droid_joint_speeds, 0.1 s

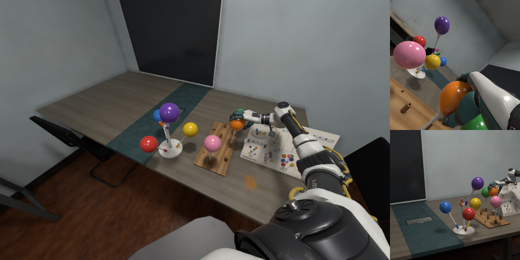R joints 20 61 61 125 -66 -86, 502 -517 237, 51 30 -81, 56 60 57, 82, tips 15 -1 124, 21 95 125, 4 97 125, -13 93 121, -27 93 108. Torso joints 394. Base. Camera 73 -41 750, 66 -30 -69, -42 -91 0

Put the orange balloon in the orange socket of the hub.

[0.21, 0.09, 0.36, -0.28, 0.03, 0.57, 0.30, 0.000, -0.010, 0.003, 0.000, 0.000, 0.000, 0.000, 0.000, 0.000, 0.000, 0.000, 0.000, 0.000, 0.000, 0.000, 0.000, 0.000, 0.000, 0.00]
